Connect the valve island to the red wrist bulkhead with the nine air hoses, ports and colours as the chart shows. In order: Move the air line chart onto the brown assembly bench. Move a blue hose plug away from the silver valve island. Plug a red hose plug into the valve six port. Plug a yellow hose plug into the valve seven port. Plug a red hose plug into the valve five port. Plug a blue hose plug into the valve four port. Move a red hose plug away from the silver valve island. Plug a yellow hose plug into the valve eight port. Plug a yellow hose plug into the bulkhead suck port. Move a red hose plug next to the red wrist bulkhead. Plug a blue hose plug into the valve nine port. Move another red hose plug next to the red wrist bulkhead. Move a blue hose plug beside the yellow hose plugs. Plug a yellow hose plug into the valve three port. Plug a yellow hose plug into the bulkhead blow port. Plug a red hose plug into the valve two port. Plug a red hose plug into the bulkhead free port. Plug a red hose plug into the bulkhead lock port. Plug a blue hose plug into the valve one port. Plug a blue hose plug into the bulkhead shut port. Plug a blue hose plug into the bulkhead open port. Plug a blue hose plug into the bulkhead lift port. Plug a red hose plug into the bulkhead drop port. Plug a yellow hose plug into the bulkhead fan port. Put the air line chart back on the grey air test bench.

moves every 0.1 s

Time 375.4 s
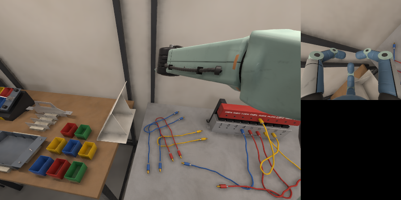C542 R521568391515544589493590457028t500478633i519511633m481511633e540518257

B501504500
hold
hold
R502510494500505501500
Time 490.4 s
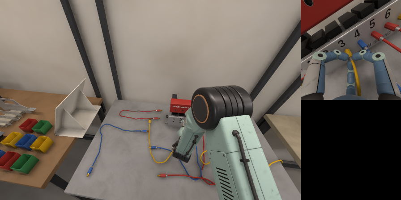C542 R557663369538538585541575448010t500485632i510506634m489506635e538554303

R504504511t500518487i475485474m526485473
R501503511
R499502511i474485473m527484472
R497500511
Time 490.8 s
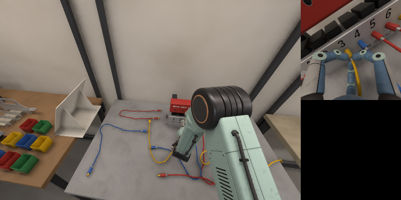C542 R557664370538538585541575448010t500486631i510506634m490507634e537555303

R497498511
R498496510
R500495509
R502496509
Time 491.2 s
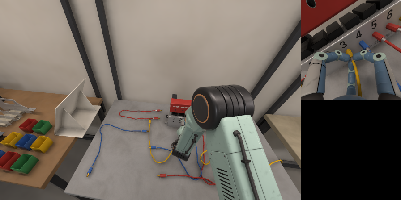C542 R556663370538538584541575448009t500488630i511508634m490508635e537554302

R504498508
R505500508
R505502508i473483471m527482471
R503502508
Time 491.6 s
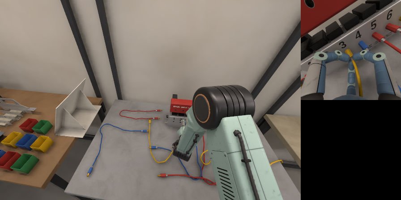C542 R557663370537538585541575448009t500488630i511508634m490508635e538554302

R501501508
R500501504
R500501500
R500501497
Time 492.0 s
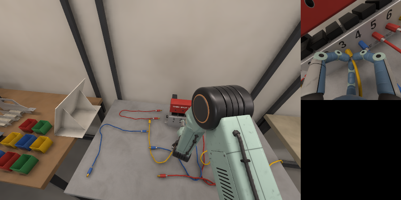C542 R557663369538538585541575448009t500488630i511507635m490508635e537554302

R500501496
R500501496
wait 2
Rt500515490i475485474m524485474
Rt500506496i487492486m512492485
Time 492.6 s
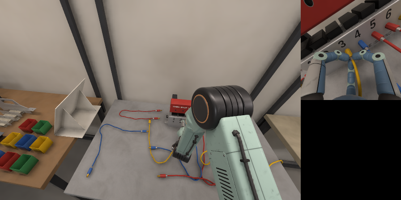C542 R557663368538537585541575449009t500487631i510506635m490507636e537554302

Rt500494502i503501495m496501495
Rt500490503i510505497m490505497
Rt500490503i511507498m489507499
Rt500494501i509505501
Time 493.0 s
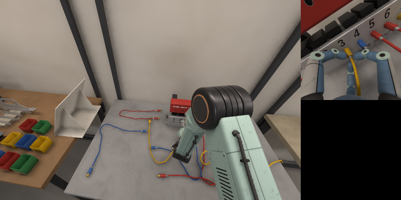C542 R557663368538537585541575449024t500478633i517510632m483510632e537554302

Ri503502501m496502501
Rt500500499
Rm501499500
hold
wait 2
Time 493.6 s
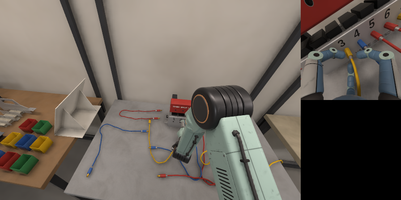C542 R557663368538537585541575448030t500477632i520512633m480511633e537554302

R499500496
R498500490
R497499482
R495499475
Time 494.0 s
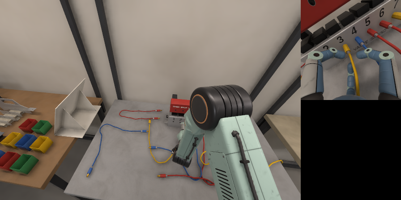C542 R555663362537537585541575449030t500477632i520512633m480511633e536554301

R491496470
R486493469
R483491473
R482489479m500501500
